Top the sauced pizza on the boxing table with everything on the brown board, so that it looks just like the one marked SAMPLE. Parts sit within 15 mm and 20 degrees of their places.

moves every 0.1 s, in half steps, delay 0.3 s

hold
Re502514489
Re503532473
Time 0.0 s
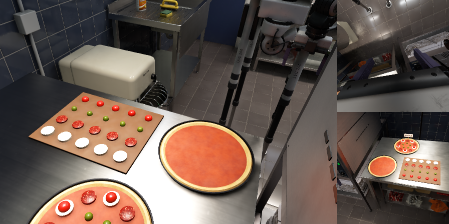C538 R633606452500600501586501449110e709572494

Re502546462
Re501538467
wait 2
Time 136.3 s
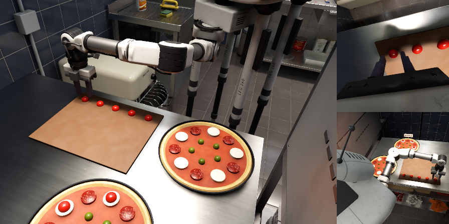C538 R425645453500600500593500464041e509583421

hold
R500502500500500500497
hold
R500500500500500500497
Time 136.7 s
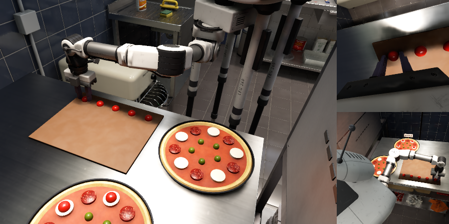C538 R425651452500600500593500464035e509586420

hold
R500500500500500500497
hold
R500490500500500500497
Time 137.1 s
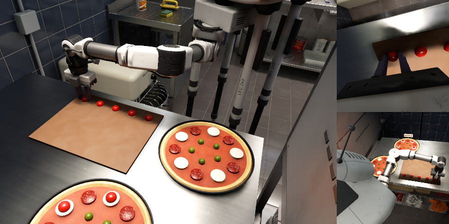C538 R425651452500600500593500464029e509586420

R500470500500500500497
R514456493500500500497
R542458480500500500497
R572470464500500500497
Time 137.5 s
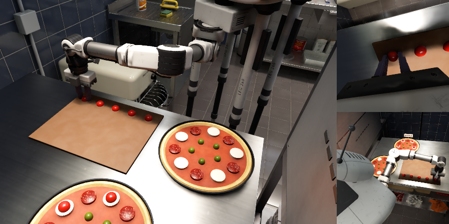C538 R425650452500600500593500464028e509586420

R591480455500500500497
R599488449500500500497
R602494448
R605498448501500498497
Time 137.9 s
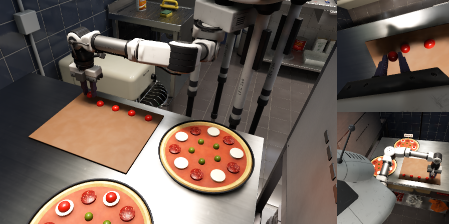C538 R434642447500600500593500464028e517581418

R605500448
R605502448e614498495
R605502448
R604500449
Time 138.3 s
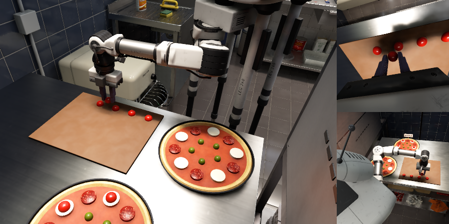C538 R455641437499600500593501464027e539580412

R604500449
R603500447
R603500447
R605500448
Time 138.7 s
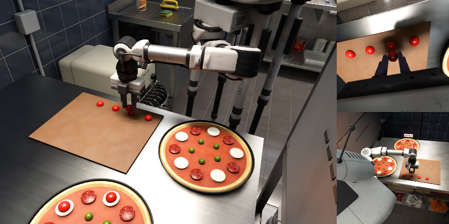C538 R476641427499600500593501464027e563581412

R604500449
R604500449
R605502448499500497500
R605500448
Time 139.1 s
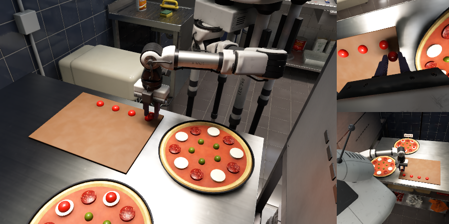C538 R497641416499600500593501464027e585584418

R605500448
R604500449
R604500449e560510555
R604500449e554510553
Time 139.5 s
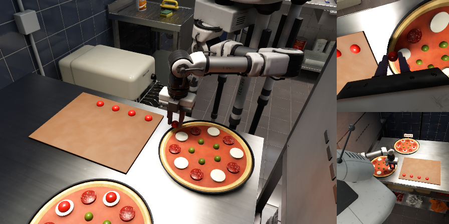C538 R518641406500600500593500464027e603587427

R605500448e546510550
R604502449
R604504449
R594504453
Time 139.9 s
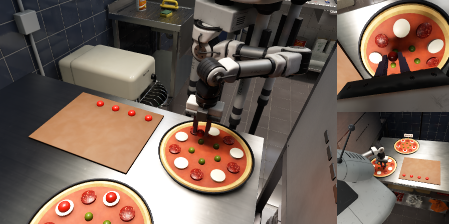C538 R539641396500600500593501464027e616590438

R580508460
R558508471
R536510483
R517508492
